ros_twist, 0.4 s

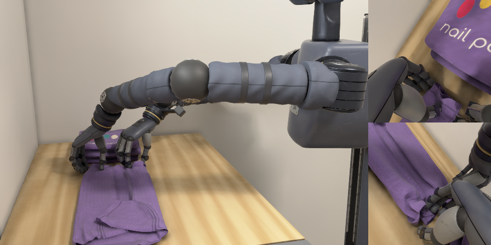R 581 -3 819, 9 8 -99, 74 66 12, 32, tips 15 22 125, 21 69 126, 4 70 125, -13 71 122, -27 74 110. L 700 26 817, -9 1 -100, -97 21 9, 33, tips 15 -22 124, 21 -71 126, 4 -70 125, -12 -71 122, -28 -73 109. Base. Camera 349 1184 1226, 7 -97 -23, -100 -7 -2

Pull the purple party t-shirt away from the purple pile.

right_twist: {linear: {x: 0.002, y: -0.002, z: 0.002}, angular: {x: 0.00, y: 0.00, z: 0.00}}
right_gripper: {position: 0.014}
right_thumb: {thumb_x: 0.000, thumb_y: 0.013, thumb_z: 0.001}
right_index: {index_x: 0.000, index_y: -0.026, index_z: -0.001}
right_middle: {middle_x: 0.000, middle_y: -0.016, middle_z: 0.000}
right_ring: {ring_x: 0.000, ring_y: -0.016, ring_z: 0.000}
right_little: {little_x: 0.000, little_y: -0.015, little_z: 0.000}
left_twist: {linear: {x: 0.000, y: 0.000, z: 0.003}, angular: {x: 0.00, y: 0.00, z: 0.00}}
left_gripper: {position: 0.020}
left_thumb: {thumb_x: 0.000, thumb_y: -0.010, thumb_z: 0.001}
left_index: {index_x: 0.000, index_y: 0.015, index_z: 0.001}
left_middle: {middle_x: 0.000, middle_y: 0.016, middle_z: 0.000}
left_ring: {ring_x: 0.000, ring_y: 0.016, ring_z: 0.000}
left_little: {little_x: 0.000, little_y: 0.017, little_z: 0.000}
cmd_vel: {linear: {x: 0.000, y: 0.000}, angular: {z: 0.000}}
